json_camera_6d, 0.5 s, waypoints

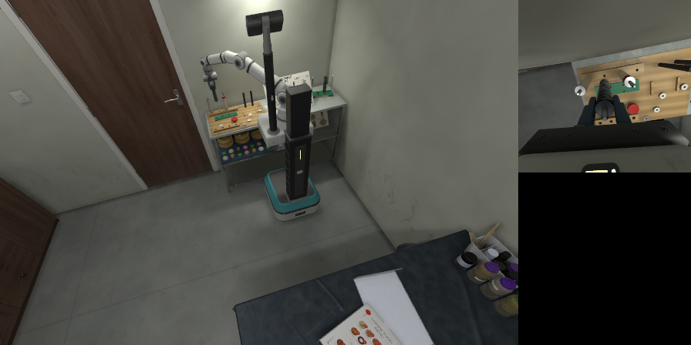R -395 -725 1977, 11 66 74, 98 -20 3, 29. Base. Camera 2014, -11 -66 -74
{"arm": {"position": [-0.395, -0.725, 1.977], "rotation": [-0.167, -0.724, 0.670, 0.980, -0.198, 0.031], "gripper": 0.029}, "base": [0.000, 0.000, 0.000]}

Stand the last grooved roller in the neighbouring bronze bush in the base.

{"arm": {"position": [-0.357, -0.815, 1.887], "rotation": [-0.160, -0.725, 0.670, 0.981, -0.193, 0.026], "gripper": 0.000}, "base": [0.000, 0.000, 0.000]}
